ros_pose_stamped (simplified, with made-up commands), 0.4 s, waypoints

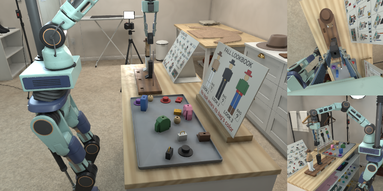R 511 331 321, 0 0 -100, 100 -1 0, 31. Base. Camera 319 -1039 586, 9 89 -45, 99 -11 -2
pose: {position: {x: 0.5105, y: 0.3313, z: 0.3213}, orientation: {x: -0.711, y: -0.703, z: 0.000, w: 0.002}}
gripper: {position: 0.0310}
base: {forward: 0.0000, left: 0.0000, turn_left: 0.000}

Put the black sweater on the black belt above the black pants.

pose: {position: {x: 0.5110, y: 0.3328, z: 0.3092}, orientation: {x: -0.708, y: -0.706, z: 0.003, w: 0.010}}
gripper: {position: 0.0224}
